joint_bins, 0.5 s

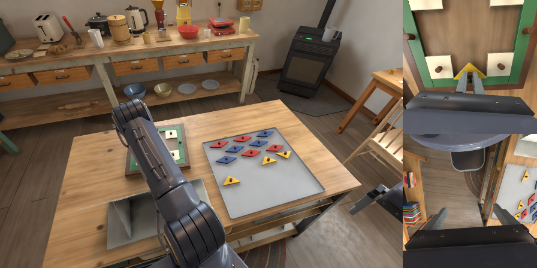R joints -45 24 -4 87 -13 83 45, 377 3 399, 0 0 -100, 0 100 0, 110. L joints 96 52 8 50 -6 59 64, 29 788 58, 0 0 -100, -44 -90 1, 12. Torso joints 586. Base. Head 62 46. Camera 9 72 801, 33 61 -72, 88 -47 0

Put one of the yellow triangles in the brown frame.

128 128 128 128 128 128 128 255 128 133 128 124 128 126 127 18 128 128 128 128 128 128
